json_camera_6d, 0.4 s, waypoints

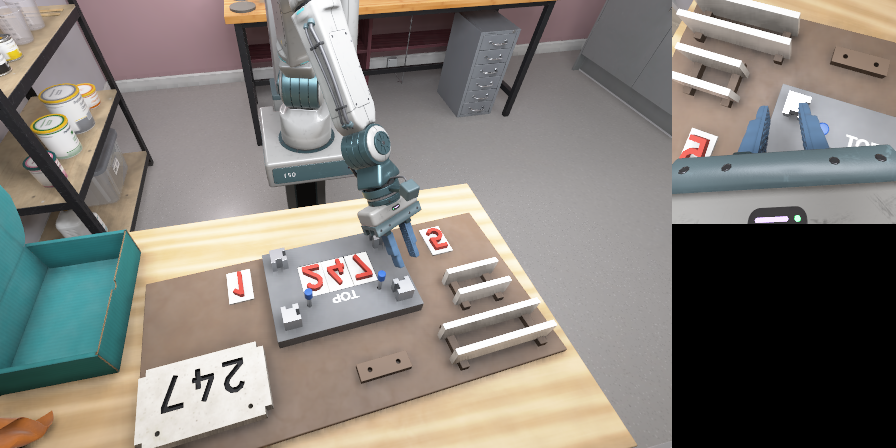R 135 62 701, 37 88 29, -79 46 -41, 30. Base. Camera 702, 0 -66 -76
{"arm": {"position": [0.135, 0.062, 0.701], "rotation": [0.497, 0.074, -0.864, -0.785, 0.462, -0.412], "gripper": 0.030}, "base": [0.000, 0.000, 0.000]}

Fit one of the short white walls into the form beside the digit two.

{"arm": {"position": [0.193, 0.057, 0.705], "rotation": [0.760, -0.120, -0.639, -0.400, 0.688, -0.605], "gripper": 0.030}, "base": [0.000, 0.000, 0.000]}
